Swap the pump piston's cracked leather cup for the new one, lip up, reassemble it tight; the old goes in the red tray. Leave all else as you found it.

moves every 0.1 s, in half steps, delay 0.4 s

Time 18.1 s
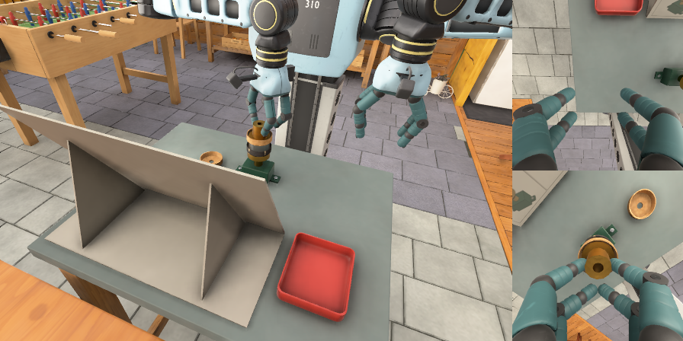C539 R509579390500600500443500582025t519480631i519521631m481508627r481492627e447524435 L561567365500600501407500536057t519537631i519463631m481463631r481536631e633521391

R474496500500348498500
R477498494500348498500
R478498488500348498500
R482498485500348500500
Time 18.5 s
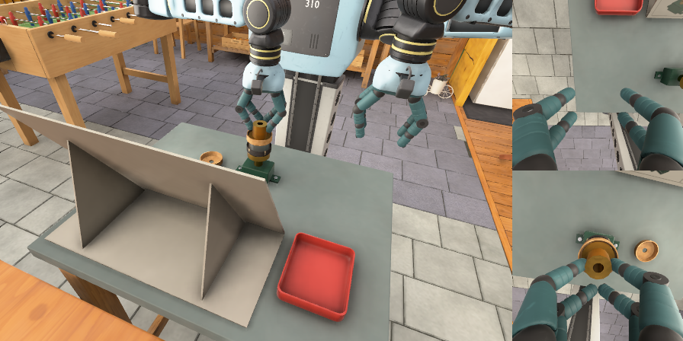C539 R506579392500600500400500507024t519481631i519521631m481508627r481492627e444525437 L561567366500600501407500536057t519537631i519463631m481463631r481536631e633521391

R487496482498348500500
R491498478498348500500
R498498477498348498500
R503498478500348498500
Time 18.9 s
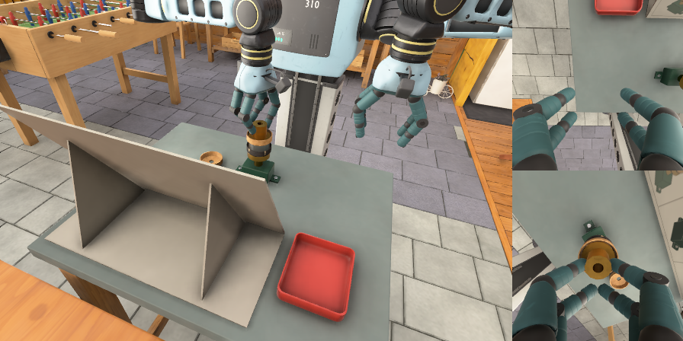C539 R501579391500600501440501420024t519481631i519521630m481508627r481492627e442528438 L561567366500600500407500536057t519537631i519463631m481463631r481536631e633521391

R507498479500356500500t500508498i500489497
R508498487498396500500t500503499i500496499
Rt500499500i500501500m500501500r500499500
R502498500t500497500i500504500m500503500r500497500
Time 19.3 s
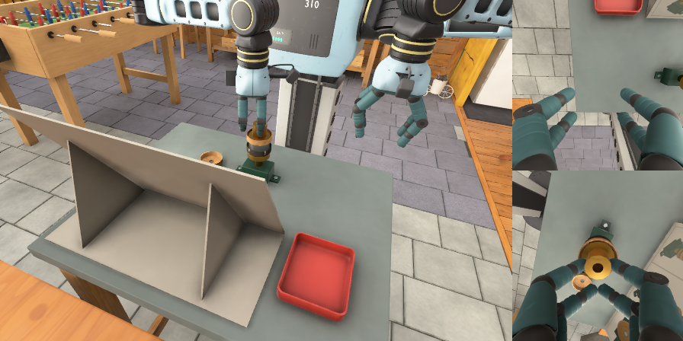C539 R500579387500600501513501401024t519480631i519521630m481508627r481492627e443529437 L561567366500600500407500536057t519537631i519463631m481463631r481536631e633521390

R500498502500498500500t500495500i500505500m500506501r500494501
R498498502500506500500t500494500i500508501m500513503r500487503
R497498506500518500500i500503500m500514503r500486503
R496498512500558500500t500498500m500512503r500488503
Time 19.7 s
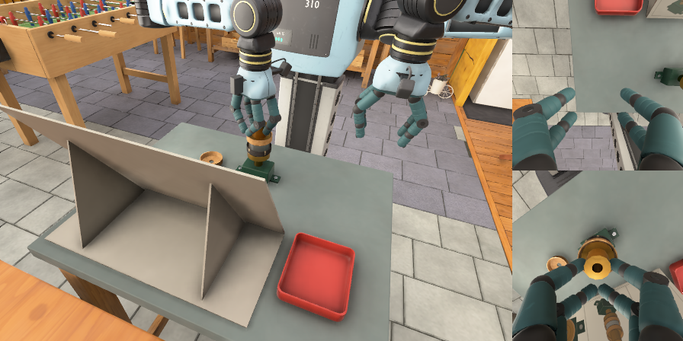C539 R502579385500600501564500423027t519479631i519522631m481508627r481492627e445529436 L561567365500600501407500536057t519537631i519463631m481463631r481536631e633521391

R493500519500602500500i500499500m500508502r500492502
R494500523500634500500
R496500526500648500500r500497501e486490510
R502498527500652500500m500502500
